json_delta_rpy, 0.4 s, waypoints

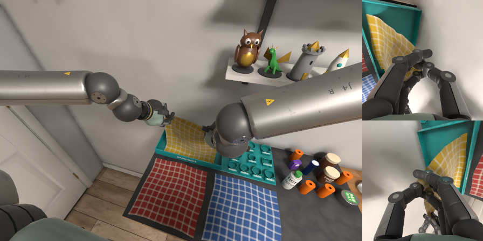R 544 32 219, 71 17 -68, -70 17 -69, 0, tips 0 0 143, 23 -8 143, 0 12 150, -23 -6 143. L 568 228 227, 72 -17 -68, 70 17 70, 0, tips 0 -3 142, 23 8 142, 0 -15 150, -23 8 143. Base. Camera 133 28 651, 69 22 -69, 31 -95 0

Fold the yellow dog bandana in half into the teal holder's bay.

{"right": {"position": {"x": 24.4, "y": -0.9, "z": -12.0}, "rotation": {"roll": 0.1, "pitch": -0.5, "yaw": 0.0}, "thumb": {"thumb_x": 0.0, "thumb_y": 10.5, "thumb_z": -6.2}, "index": {"index_x": 0.0, "index_y": -0.7, "index_z": 0.1}, "middle": {"middle_x": 0.0, "middle_y": -18.4, "middle_z": -7.5}, "ring": {"ring_x": 0.0, "ring_y": 0.6, "ring_z": 0.5}}, "left": {"position": {"x": 20.1, "y": 0.1, "z": -11.9}, "rotation": {"roll": 0.1, "pitch": -0.4, "yaw": 0.0}, "thumb": {"thumb_x": 0.0, "thumb_y": -9.5, "thumb_z": -5.4}, "index": {"index_x": 0.0, "index_y": -0.3, "index_z": 0.1}, "middle": {"middle_x": 0.0, "middle_y": 19.5, "middle_z": -7.7}, "ring": {"ring_x": 0.0, "ring_y": -0.1, "ring_z": -0.6}}}
